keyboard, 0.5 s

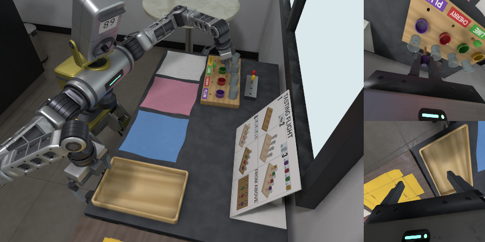R -248 683 391, 0 100 0, 43 0 90, 110. L 226 713 1008, 30 95 2, -6 0 100, 19. Base. Camera 1665, 1 73 68, 100 -1 0

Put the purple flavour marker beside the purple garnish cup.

L> a64 f20 s15 e5 x19
